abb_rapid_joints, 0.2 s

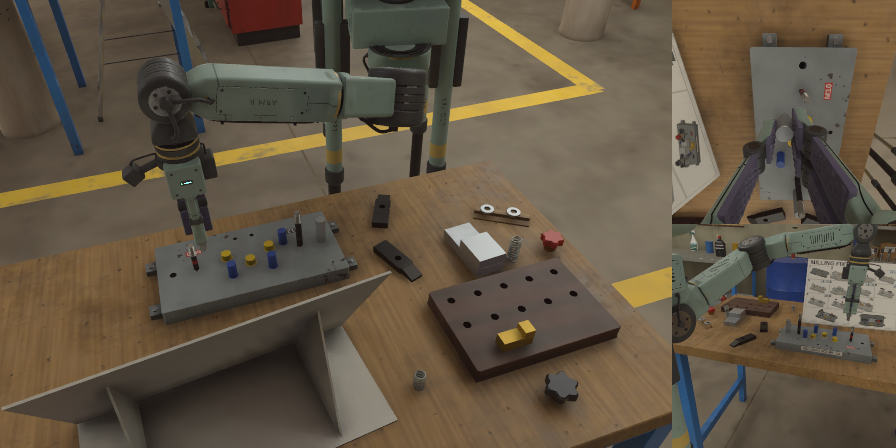R joints 4 114 86 70 68 102 -2, 659 -391 147, -1 0 -100, -97 -25 1, 16. Torso joints 559. Base. Camera 1359 -198 731, -76 3 -65, 6 100 -2
MoveAbsJ [4.1,114.2,85.9,69.8,67.9,102.0,-1.7], vmax, fine, tool0;
g_MoveTo 15.9;
Set_torso [559.1];
Set_base [0.0,0.0,0.0];

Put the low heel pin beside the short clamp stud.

MoveAbsJ [11.9,112.9,88.6,63.7,69.8,101.1,-2.4], vmax, fine, tool0;
g_MoveTo 8.2;
Set_base [0.0,0.2,0.0];
